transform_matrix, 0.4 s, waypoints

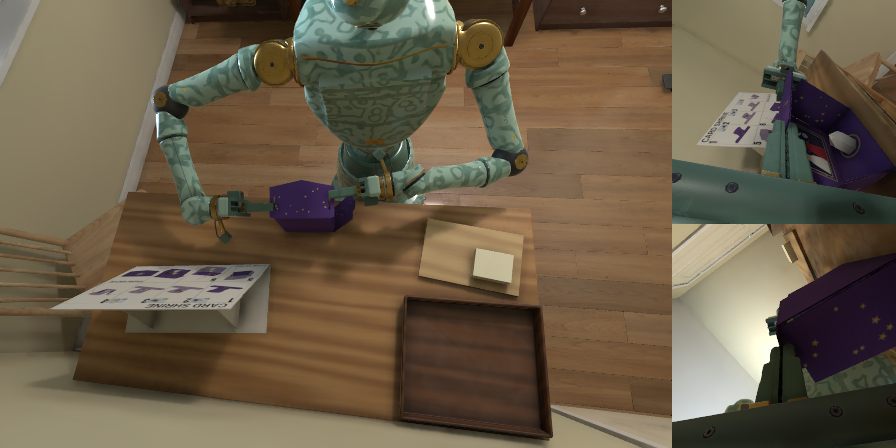R 413 -290 138, 3 100 0, -31 1 -95, 1. L 388 -117 146, 10 -99 -4, -31 1 -95, 1. Base. Camera 758 -12 996, -32 -11 -94, 0 99 -12
right matrix: 0.950 -0.310 0.029 0.413 -0.028 0.006 1.000 -0.290 -0.310 -0.951 -0.003 0.138; gripper: 0.001
left matrix: -0.945 -0.312 0.099 0.388 -0.107 0.009 -0.994 -0.117 0.310 -0.950 -0.041 0.146; gripper: 0.001
base: 0.000 0.000 0.000

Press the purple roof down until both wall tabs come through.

right matrix: 0.950 -0.312 0.029 0.413 -0.028 0.007 1.000 -0.290 -0.312 -0.950 -0.002 0.138; gripper: 0.000
left matrix: -0.945 -0.312 0.099 0.389 -0.107 0.007 -0.994 -0.118 0.310 -0.950 -0.040 0.146; gripper: 0.022
